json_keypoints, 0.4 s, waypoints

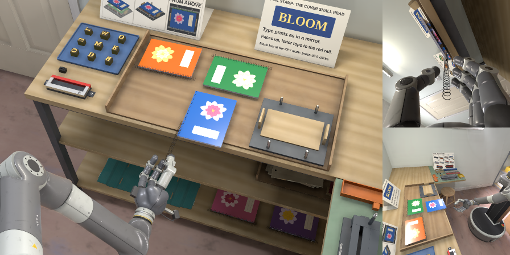R 696 -3 20, 100 2 0, -1 56 -83, 28, tips 0 -27 176, 30 24 178, 0 25 178, -30 24 178. Base. Camera -32 -344 1303, 56 19 -81, 32 -95 -1
{"arm": {"points": [575.6, -5.7, 20.5, 695.8, -16.5, 40.5, 695.2, 10.3, 0.4], "thumb": [0.0, -26.9, 175.8], "index": [30.3, 24.3, 178.3], "middle": [0.0, 24.6, 178.4], "ring": [-30.3, 24.3, 177.7]}, "base": [0.0, 0.0, 0.000]}

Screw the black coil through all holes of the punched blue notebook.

{"arm": {"points": [575.5, -6.3, 19.7, 695.5, 1.7, 42.7, 695.6, -9.8, -4.0], "thumb": [0.0, -26.7, 175.7], "index": [30.3, 23.7, 178.3], "middle": [0.0, 24.8, 178.1], "ring": [-30.3, 24.3, 177.6]}, "base": [-0.1, 0.0, 0.000]}
